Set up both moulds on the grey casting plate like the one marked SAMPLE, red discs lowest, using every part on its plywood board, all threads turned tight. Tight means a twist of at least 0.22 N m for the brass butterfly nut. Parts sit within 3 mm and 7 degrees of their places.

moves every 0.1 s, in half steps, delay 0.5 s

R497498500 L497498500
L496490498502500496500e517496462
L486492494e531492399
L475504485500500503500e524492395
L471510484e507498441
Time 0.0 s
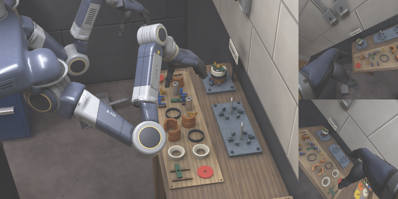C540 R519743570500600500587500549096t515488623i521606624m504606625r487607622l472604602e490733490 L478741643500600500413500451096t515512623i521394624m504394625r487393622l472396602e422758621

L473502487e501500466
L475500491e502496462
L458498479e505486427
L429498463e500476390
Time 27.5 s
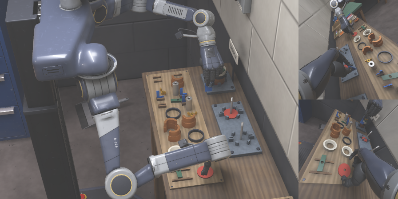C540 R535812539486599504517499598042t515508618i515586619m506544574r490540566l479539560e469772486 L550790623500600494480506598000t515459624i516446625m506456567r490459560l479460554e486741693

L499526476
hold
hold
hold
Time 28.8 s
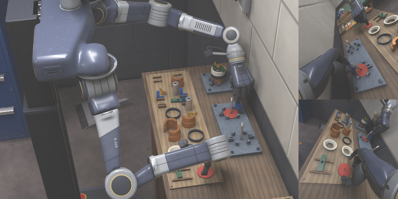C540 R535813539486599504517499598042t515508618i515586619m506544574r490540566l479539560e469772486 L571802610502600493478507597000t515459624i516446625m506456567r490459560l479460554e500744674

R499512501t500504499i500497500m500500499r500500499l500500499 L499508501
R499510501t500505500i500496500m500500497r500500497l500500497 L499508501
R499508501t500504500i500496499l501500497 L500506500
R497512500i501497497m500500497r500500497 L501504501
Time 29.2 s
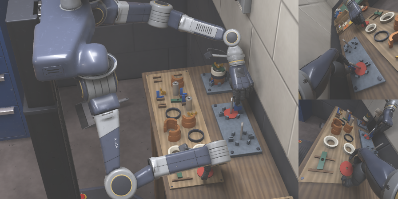C540 R535819538486599503517500598042t515508618i515586619m506544574r490540566l479539560e468774488 L570805611503600495482505598000t515459624i516446625m506456567r490459560l479460554e500745673

Rm500500497r500500497l501501498
Rm500500497l500501498
Rt500503500m500500497r500501498
R497504503m500500497r500501498l500501498
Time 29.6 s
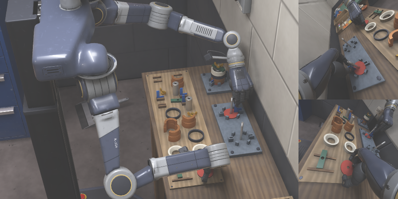C540 R535820538486599503517500598037t515511615i515582618m506544572r490540564l478539558e468774488 L570807611503600495482506598000t515459624i516446625m506456567r490459560l479460554e500746672

R497502503i500499499
R497500503t500504499r500501499
R497498503
R497498503
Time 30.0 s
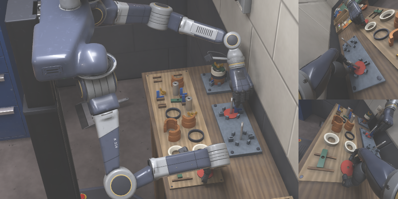C540 R535821538486599502518501598034t516512613i516579614m506544569r490540561l479540555e468774488 L571808611503600495482506598000t515459624i516446625m506456567r490459560l479460554e500746672

Ri500499499 L497498500
hold
hold
Rt500501499
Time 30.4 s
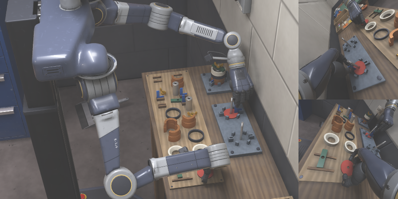C540 R535821538486599502517500598032t516514612i516578613m506544566r490541559l479541553e468774488 L571808611502600495482506598000t515459624i516446625m506456567r490459560l479460554e500746672

hold
hold
hold
R499496501t500502499i500499499r500501499 Lt500497499i500503499
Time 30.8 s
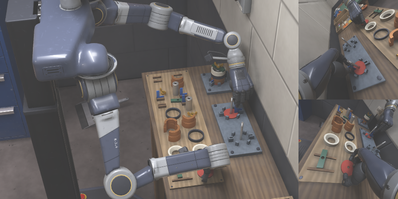C540 R535821538486599503517500598030t516515612i516578613m506544566r490541559l479541553e468774488 L571808611503600495482505598000t515459624i516445625m506456567r490459560l479460554e500746672

R500488503i500498499m500501499l500500499 Lt500499500i500501500
R507460510r500501498 L499496501t500502500i500498500
R516432520500498500500m500500499 L499490501t500503500i500497500
R526410530500494500500m500500499e561462483 L499462501t500504500i499496500
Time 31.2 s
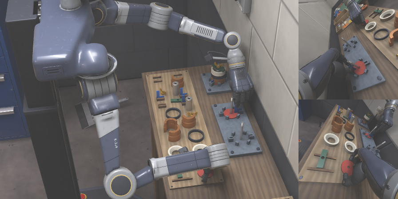C540 R535821538486599503517500598030t516515611i516578613m506544566r490541559l479541553e468774488 L571808611503600495482505598000t515459624i516445625m506456567r490459560l479460554e500746672

R534400539500492500500i500498499e577452485 L494428503t500505500i499495500m500500502r500500502l500500501
R544404549500492500500e591448497 L480406505i499497500m500501503l500500502e499454534
R552416558500490500500 L460404513501502501500t500503500i500498500m500502504l500500503e489452546
R562444571500488500500 L426438526m500501504r500500502l500500502e463474565
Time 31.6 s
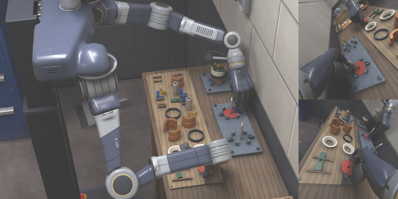C540 R537813540486599503517500599031t515516610i516578612m506545565r490542558l478541553e472772487 L571807611503600495482505598000t515461624i516444625m506456567r490459560l479460554e500746672

R571476581501486501500 L396478538503502500500m500500502r500500502l500500502
R576504586501484501500 L381498543m500500502r500500502
R576522583500486500500 L380500545501502501500m500499502r500500502e415512570
R562528568499488499500 L379500543503504503500l501501501e411508563
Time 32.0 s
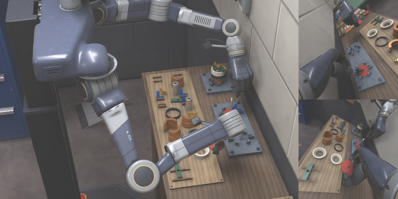C540 R547793550485599501510500599031t515516610i515578612m506545565r490542557l478541552e491761486 L567789612502600496482505598003t515466624i516440625m507457570r490459562l478460556e499737680

R545526548500492497500 L379502541r500500502e408506554
R523516522501496499500 L380502539503504503500r500501501e402504548
R506506506 L380500539l500501501e397502540
L380500539e389500531
